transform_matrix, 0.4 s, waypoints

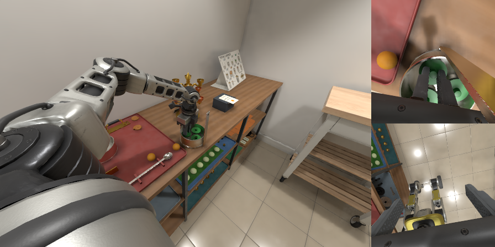R 370 -163 1254, 0 0 -100, 0 -100 0, 110. L 471 423 857, -1 9 -100, 99 16 0, 15. Base. Head 45 38. Camera 101 61 1312, 56 56 -62, 71 -71 0
right matrix: 1.000 0.000 0.000 0.370 0.000 -1.000 0.000 -0.163 0.000 0.000 -1.000 1.254; gripper: 0.110
left matrix: -0.163 0.986 -0.014 0.471 0.983 0.164 0.085 0.423 0.086 0.000 -0.996 0.857; gripper: 0.015
base: 0.000 0.000 0.000
head: 0.784 0.663

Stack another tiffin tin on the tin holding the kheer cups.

right matrix: 1.000 0.000 0.000 0.370 0.000 -1.000 0.000 -0.163 0.000 0.000 -1.000 1.253
left matrix: -0.163 0.986 -0.014 0.469 0.983 0.164 0.085 0.423 0.086 0.000 -0.996 0.863; gripper: 0.024
head: 0.783 0.663
